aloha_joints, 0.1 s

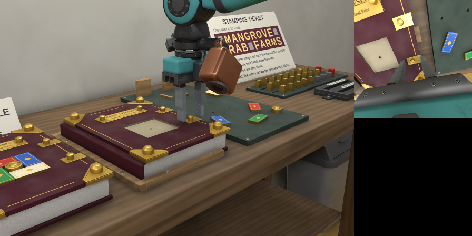R joints -13 0 107 0 72 -163, 633 133 53, 0 0 -100, -6 -100 0, 39. Base. Camera 78 705 315, 68 -65 -32, -69 -72 -1
[-0.230, 0.007, 1.873, -0.004, 1.263, -2.845, 0.35, 0.000, 0.000, 0.000]

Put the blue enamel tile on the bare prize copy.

[-0.226, 0.002, 1.857, -0.004, 1.284, -2.841, 0.35, 0.000, 0.000, 0.000]
